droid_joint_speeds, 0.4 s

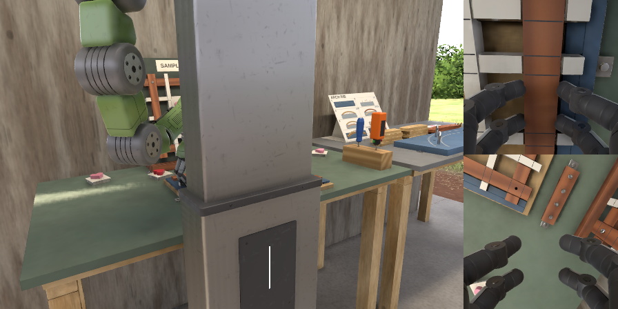R joints 30 10 69 39 105 165 49, 501 -443 1101, 0 0 -100, 90 44 0, 35, tips 18 -25 146, 18 25 146, -18 25 146, -18 -26 146. L joints -46 -8 14 101 129 136 85, 310 -41 876, 0 0 -100, 0 100 0, 26, tips 18 21 146, 18 -21 146, -18 -21 146, -18 21 146. Torso joints 818. Base. Camera -606 316 1210, 85 -47 -24, -49 -87 -3

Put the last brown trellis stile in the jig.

[0.00, 0.00, 0.01, 0.00, 0.00, 0.00, 0.00, 0.73, 0.000, 0.000, 0.000, 0.000, 0.000, 0.000, 0.000, 0.000, 0.000, 0.000, 0.000, 0.000, 0.00, 0.00, 0.02, 0.00, -0.03, 0.04, -0.03, 0.78, 0.000, 0.045, 0.017, 0.000, -0.064, 0.027, 0.000, -0.070, 0.030, 0.000, 0.065, 0.025, 0.000, 0.000, 0.000, 0.000]
